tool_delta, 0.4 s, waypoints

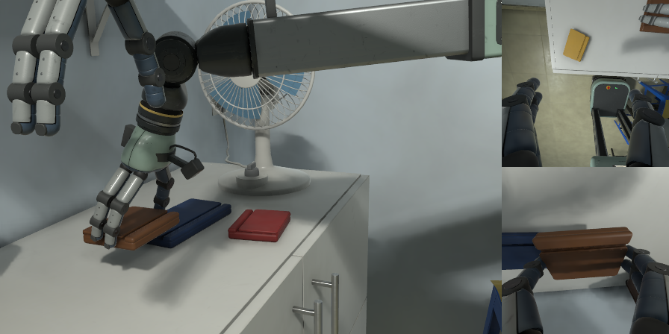R -179 249 705, -32 94 11, -42 -4 -91, 110, tips 0 -65 146, 12 62 147, -12 62 147. L -124 46 429, 0 100 0, 41 0 91, 126, tips 0 75 145, 12 -74 147, -12 -74 147. Camera 1122, -1 24 97, 100 3 0

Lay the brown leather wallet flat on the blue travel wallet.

R483378502503499505485t500511502i500492501m500492501
